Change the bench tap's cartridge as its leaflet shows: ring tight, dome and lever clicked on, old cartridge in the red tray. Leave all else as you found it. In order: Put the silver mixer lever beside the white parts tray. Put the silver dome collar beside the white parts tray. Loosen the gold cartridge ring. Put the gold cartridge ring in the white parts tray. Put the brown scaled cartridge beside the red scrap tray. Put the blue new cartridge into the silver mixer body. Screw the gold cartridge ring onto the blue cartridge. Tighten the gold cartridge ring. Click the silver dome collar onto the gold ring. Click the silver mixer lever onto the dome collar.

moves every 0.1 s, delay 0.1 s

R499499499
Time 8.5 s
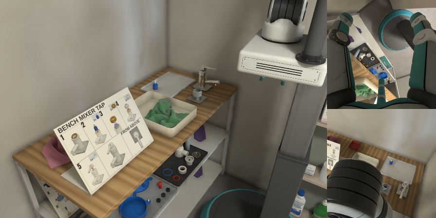C532 R649659589500600500452500412158t500410647i585472647m553573647r447573647l415472647e641497572

R498499500t500504500i496501500m498497500r502497500l504501500
R496497501500499500500t500507500i493502500m496494500r504494500l507502500
R489492504500498500500t500510500i491503500m494492500r506492500l509503500
R479486507t500510500i490503500m494491500r506491500l510503500
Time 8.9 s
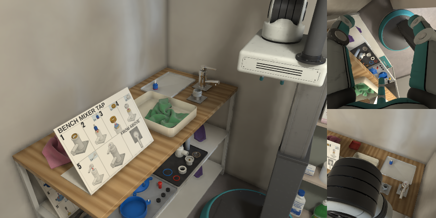C532 R648659589500600500452500412153t500415647i580474647m550568647r450568647l420474647e641496572

R470480511500505500500t500509500i490503500m494491500r506491500l510503500
R463474515500514500500t500506500i490504500m494491500r506491500l510504500
R461473515500523500500t500505500i490504500m493491500r507491500l510504500
R463475514500530500500t500505500i490504500m493491500r507491500l510504500
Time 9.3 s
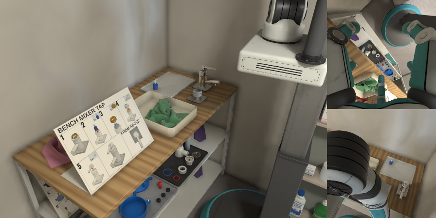C532 R633648595501600500437500422126t500427647i567478647m541556647r459556647l433478647e626488566

R465477514500533501500t500507500i490503500m493491500r507491500l510503500
R466477514501534501500t500508500i489503500m493491500r507491500l511503500
R467477513501534501500t500508500i489503500m493491500r507491500l511503500
R467477513500534500500t500508500i489503500m493491500r507491500l511503500
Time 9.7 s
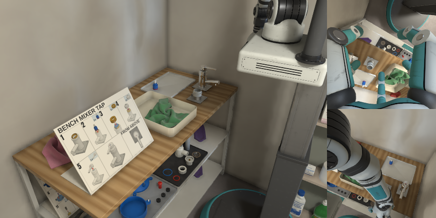C532 R620640600501600500410501455105t500434647i556482647m534547647r466547647l444482647e618484561

R467477513500535501500t500509500i489504500m493490500r507490500l511504500
R467477514500535501500t500509500i490503500m497496500r503496500l510503500
R467477514500535501500t500509500i495502500m497496500r503496500l505502500
R467477513500535501500t500509500i496501500m498497500r502497500l504501500
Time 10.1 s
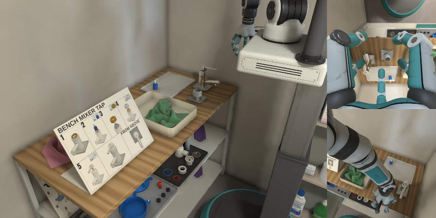C532 R604629606501600500401501511083t500446647i544486647m528538647r472538647l456486647e610479553

R467477513500536501500t500505500
R467476514500537500500t500506500
R467477513500537500500t500502499i497501499m498497499r502497499l503501499
R468477513500537501500t500508498i490503497m494491497r506491497l510504497
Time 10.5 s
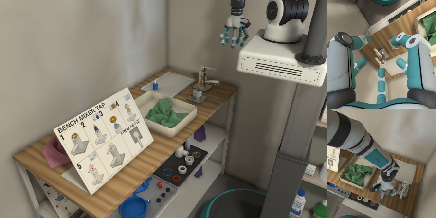C532 R591620611501600500417501555074t500453647i542486647m526536647r474536647l458486647e606478550

R468477513500538501500t500503500i500500499m500500499r500500499l500500499
R468477514500538501500i503499500m502502500r498502500l497499500
R467477513500538501500
R467477513500538501500l497499501
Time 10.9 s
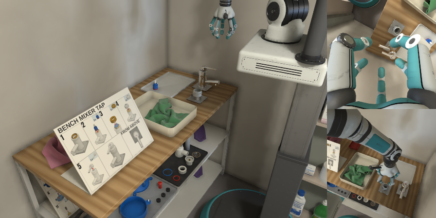C532 R575609618500600500465500594070t500456647i541486646m525535646r475535646l459487646e602478548

R468477513500539500500
R468477513500539500500
R467477514500540501500
R467477514500540501500
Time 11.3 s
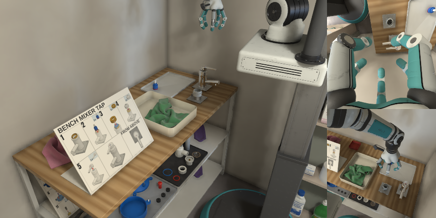C532 R561599623500600500522500598071t500456647i542486646m526535646r474535646l458486647e598479548

R466475514501538500500
R463473515501535500500
R464474514500526501500
R469477512500515501500
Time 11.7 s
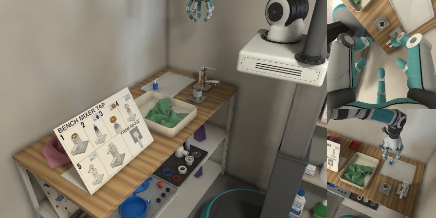C532 R547590629501600500563499578071t500456647i542486646m526535646r474535646l458486647e594480550

R479484509
R490491505
R497496501
hold
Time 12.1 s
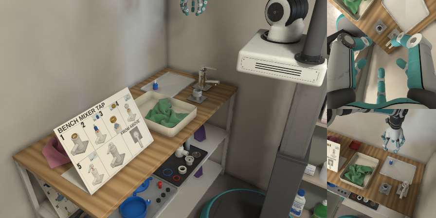C532 R539584632500600500569500572071t500456647i542486646m526535646r474535646l458486647e590483553

hold
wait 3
R502499499
R502498499
R502498499
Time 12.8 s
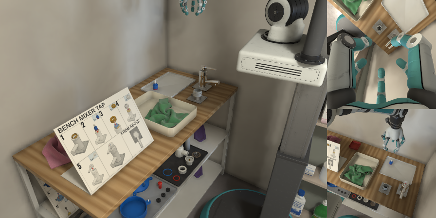C532 R539584632500600500569500572071t500456647i542486646m526535646r474535646l458486647e590483553

hold
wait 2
B500499499
B501497497
B502495494
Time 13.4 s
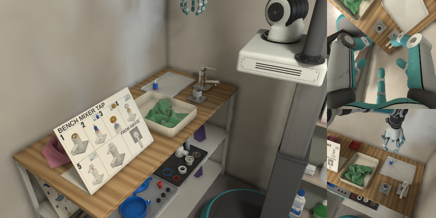C532 R539584632500600500569500572071t500456647i542486646m526535646r474535646l458486647e590483553

B502494494
hold
hold
hold
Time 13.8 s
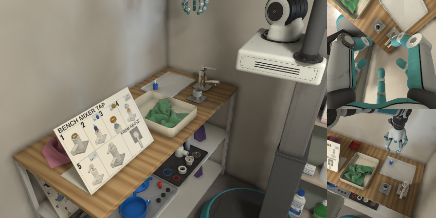C532 R541584636500600500570500571071t500456647i542486646m526535646r474535646l458486647e591483555

hold
hold
hold
hold
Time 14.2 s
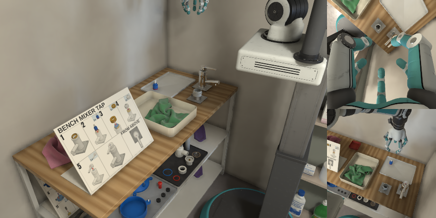C532 R541584635500600500570500571071t500456647i542486646m526535646r474535646l458486647e591483555

hold
hold
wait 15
R502499501
R505499504500501500500
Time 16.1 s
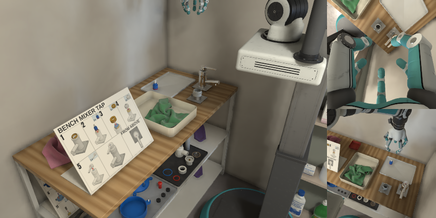C532 R541584635500600500570500571071t500456647i542486646m526535646r474535646l458486647e591483555

R512500513500503500500
R518500523500504500500
R527500535500505500500
R533500543500505500500
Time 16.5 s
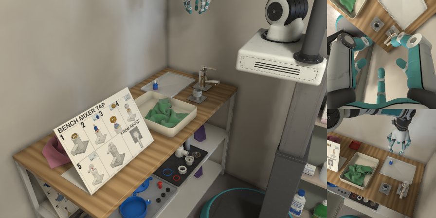C532 R546584643500600500573500568071t500456647i542486646m526535646r474535646l458486647e592485561

R536500547500505500500
R535500545500505500500
R529500538501504500500
R522500528501503500500
